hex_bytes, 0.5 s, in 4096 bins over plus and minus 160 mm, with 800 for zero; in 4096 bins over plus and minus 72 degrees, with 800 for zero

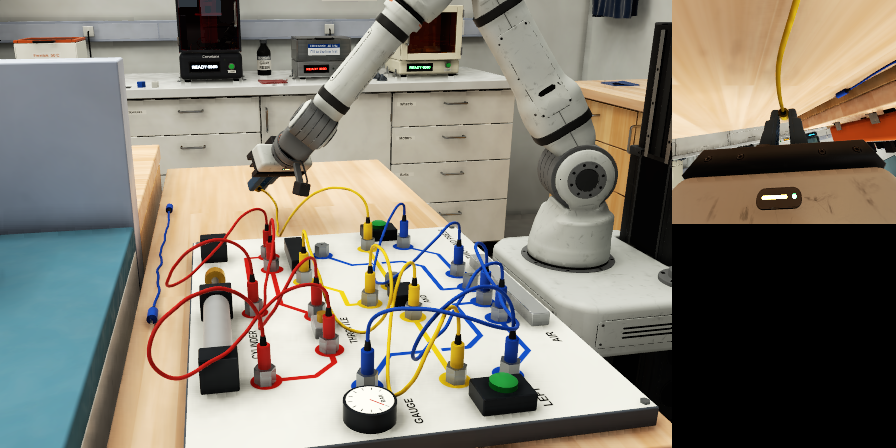R -157 344 1312, -53 63 57, -80 -13 -59, 12. Base. Camera 402, 0 31 95, 100 0 0

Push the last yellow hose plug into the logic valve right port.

8819042D47BF7F6B5FFF1800800800
